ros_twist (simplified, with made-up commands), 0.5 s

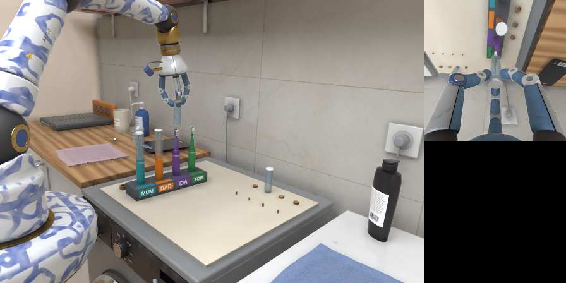R 588 187 291, 16 0 -99, 46 89 8, 18, tips 0 -16 145, 15 9 146, -15 9 144. Base. Camera -27 -634 441, 66 70 -26, 73 -68 3

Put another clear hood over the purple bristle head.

twist: {linear: {x: -0.003, y: 0.007, z: -0.014}, angular: {x: 0.00, y: 0.02, z: 0.00}}
gripper: {position: 0.021}
thumb: {thumb_x: 0.000, thumb_y: 0.000, thumb_z: 0.000}
index: {index_x: 0.000, index_y: 0.000, index_z: 0.000}
middle: {middle_x: 0.000, middle_y: 0.000, middle_z: 0.000}
cmd_vel: {linear: {x: 0.000, y: 0.000}, angular: {z: 0.000}}
